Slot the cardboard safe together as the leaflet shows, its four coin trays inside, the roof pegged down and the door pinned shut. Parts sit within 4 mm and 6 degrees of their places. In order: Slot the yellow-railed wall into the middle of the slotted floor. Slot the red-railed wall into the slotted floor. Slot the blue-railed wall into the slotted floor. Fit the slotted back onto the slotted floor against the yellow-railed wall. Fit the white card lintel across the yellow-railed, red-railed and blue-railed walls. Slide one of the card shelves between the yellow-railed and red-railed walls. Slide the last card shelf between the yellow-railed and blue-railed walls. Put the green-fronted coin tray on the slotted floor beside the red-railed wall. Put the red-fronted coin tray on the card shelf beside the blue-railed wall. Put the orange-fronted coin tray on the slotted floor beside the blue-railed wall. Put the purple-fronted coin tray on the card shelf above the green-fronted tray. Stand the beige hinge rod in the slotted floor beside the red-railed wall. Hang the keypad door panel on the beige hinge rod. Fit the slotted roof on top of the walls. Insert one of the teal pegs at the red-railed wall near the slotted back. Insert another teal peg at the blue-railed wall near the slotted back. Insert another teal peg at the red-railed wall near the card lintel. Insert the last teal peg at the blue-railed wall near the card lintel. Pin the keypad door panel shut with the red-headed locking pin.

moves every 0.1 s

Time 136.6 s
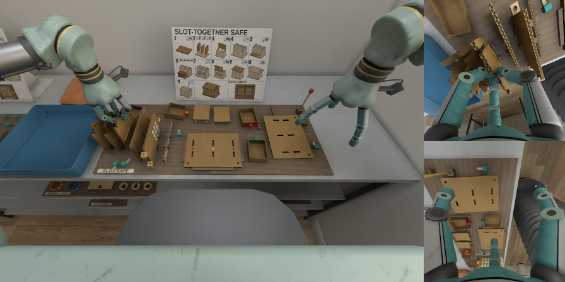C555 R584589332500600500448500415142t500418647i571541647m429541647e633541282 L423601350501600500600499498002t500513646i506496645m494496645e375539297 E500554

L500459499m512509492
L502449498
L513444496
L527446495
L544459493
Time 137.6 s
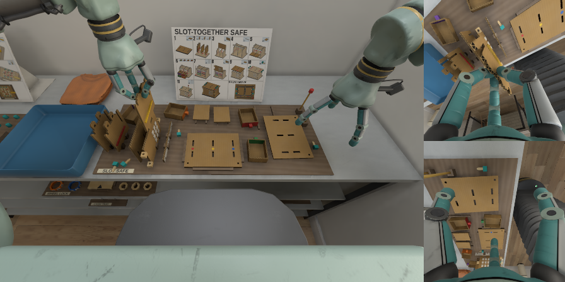C555 R584589332500600500448500415142t500418647i571541647m429541647e632541282 L452574346501600501600499497002t500513646i505496645m493496646e392523309 E500554

L567499490
L566499490501501498500
L566499490e551505527
L565502490
L563510490501500498500
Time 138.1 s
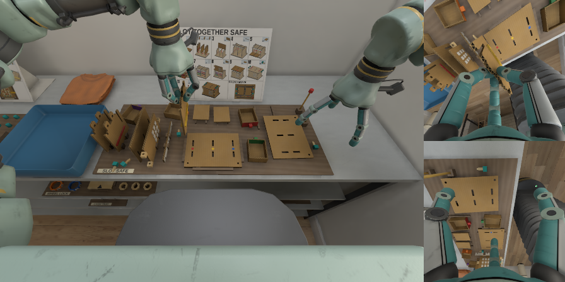C555 R584589332500600500448500415142t500418647i571541647m429541647e632541282 L481574342503600502600497496002t500513646i505496645m493496646e413524321 E500554

L558521492
L544538493
L529551495
L513558497
L504556498
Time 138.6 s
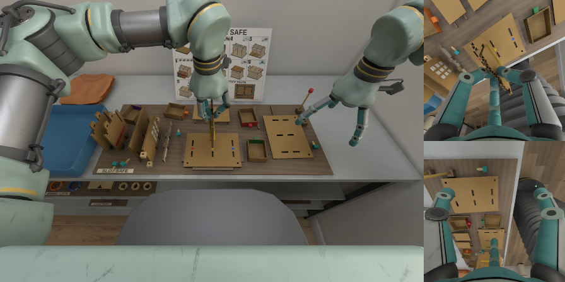C555 R583589332500600500448500415142t500418647i571541647m429541647e632541282 L499591340504600502600496496002t500513646i505496645m493497646e427535327 E500554

L499546498
R499498498 L499533498
L499518499
hold
L499501499
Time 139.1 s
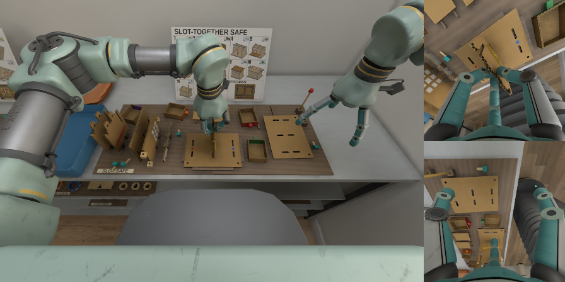C555 R583589332500600500448500415142t500418647i571541647m429541647e632541282 L500605339504600502600496496002t500513646i505496645m493497646e428544328 E500554

hold
hold
Lt501487493m511510492
hold
L498498499
hold
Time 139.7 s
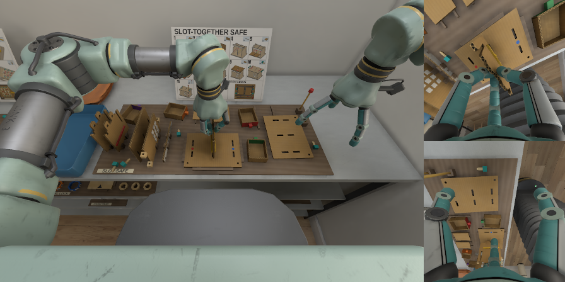C555 R583589332500600500448500415142t500418647i571541647m429541647e632541282 L500605339504600502600496496002t500513646i505496645m493497646e428544328 E500554

hold
hold
L499500499500503500500
L499502500499504500500
L499502500499504500500
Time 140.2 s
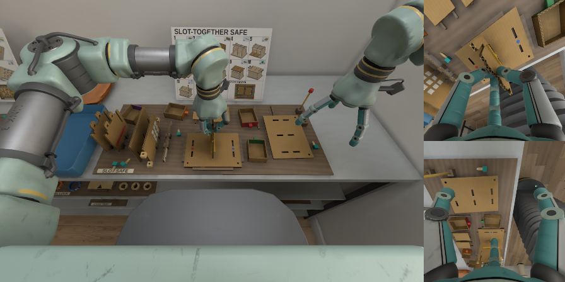C555 R583589332500600500448500415142t500418647i571541647m429541647e632541282 L500605340504600502600496493002t500513646i505496645m493497646e427544328 E500554

hold
hold
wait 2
L499501499
L499504499
L499506499t501487493m510510492
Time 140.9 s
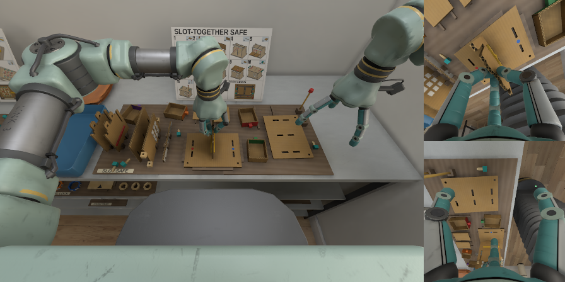C555 R583589332500600500448500415142t500418647i571541647m429541647e632541282 L500607340504600501600496492002t500513646i505496645m493497646e428545328 E500554

L500506499
L500506498
L499506498
L499505498
hold
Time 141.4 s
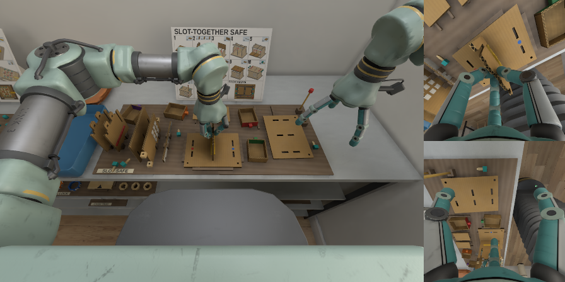C555 R583589332500600500448500415142t500418647i571541647m429541647e632541282 L500609340504600501600496492002t500513646i505496645m493497646e428547328 E500554

hold
L499499499
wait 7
Li488509491
Lt500493497i494504496m504505497
Lt500499500i501500500m499500500
Lt500502500i502499500m498499500
Lt500503500i503499500m497499500
Lt500503500i504499500m496499500
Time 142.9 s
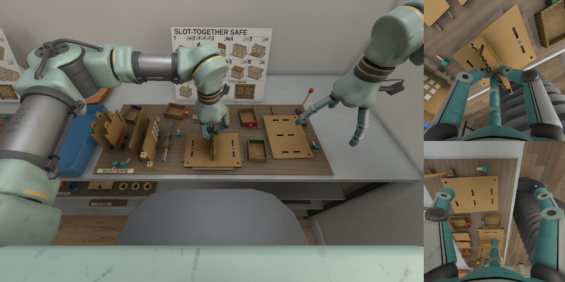C555 R583589332500600500448500415142t500418647i571541647m429541647e632541282 L500609340504600501600496492008t500516646i507494645m491495646e428547328 E500554

Lt500507500i510495501m491495500
Li510496501
Lt500502500m494496501
Li504498501
hold
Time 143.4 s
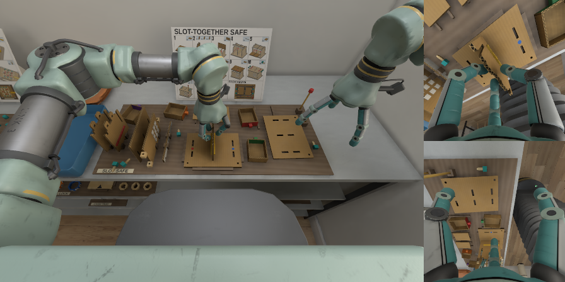C555 R583589332500600500448500415142t500418647i571541647m429541647e632541282 L500609340504600501600496492025t500521646i518490646m482490646e428547328 E500554

L499493499
L499485499t500501500
L498471499
L498458499
L486454500t500502500i502499500m498498500
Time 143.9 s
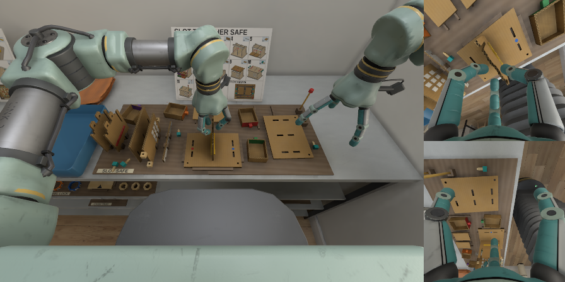C555 R583589332500600500448500415142t500418647i571541647m429541647e632541282 L499599340504600501600496492026t500521646i518489646m482490647e427541328 E500554

L467463502500499500500
L448477504
L437488505
L434495506500499501500
L434498506
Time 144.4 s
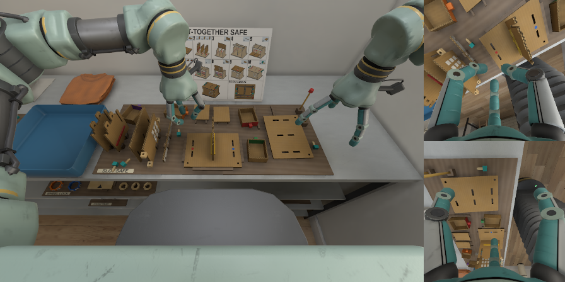C555 R583588332500600500448500415142t500418647i571541647m429541647e632541282 L477592342504600501600496494030t500523646i520488646m480488647e410534322 E500554

L435499506499499502500
L435498505
L434499505499498501500
L434499506500498501500
L433499506
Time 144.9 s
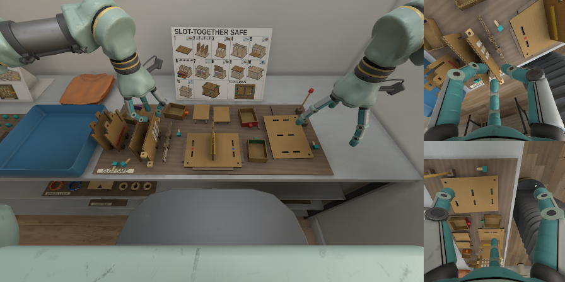C555 R584589332500600500448500415142t500418647i571541647m429541647e632541282 L449591346502600501600498496030t500523646i520488646m480488647e389533310 E500554

L434499506500499502500
L434499506
L435499506500499502500
L437502505
L441505505500499501500
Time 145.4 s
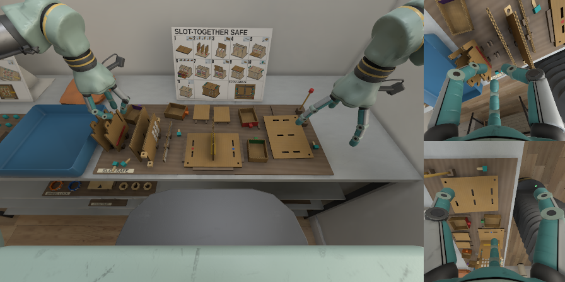C555 R584588332500600500448500415142t500418647i571541647m429541647e633541282 L421592349501600500600499497030t500523646i520488646m480488647e376533297 E500554

L453510504500499501500
L471515502
L488515500
L497510499
hold
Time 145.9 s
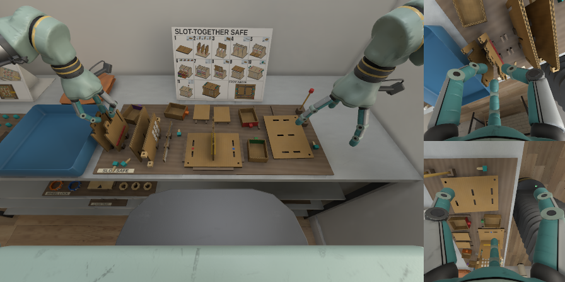C555 R584588332500600500448500415142t500418647i571541647m429541647e633541282 L412597350500600500600500498030t500523646i520488646m480488647e371536292 E500554

hold
hold
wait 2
L501499499
L502499499
hold
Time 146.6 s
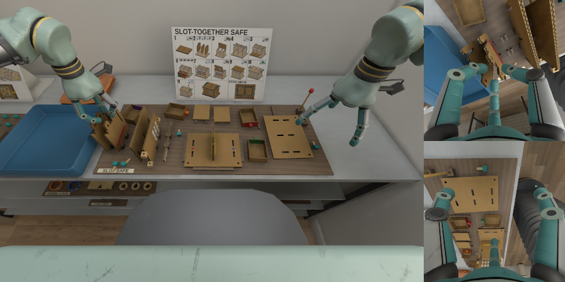C555 R584588332500600500448500415142t500418647i571541647m429541647e633541282 L412598350500600500600500498030t500523646i520488646m480488647e371536292 E500554

hold
hold
L500505499
L500512498500499500500
L500521498
L499524498t500496500i497502500m504502500
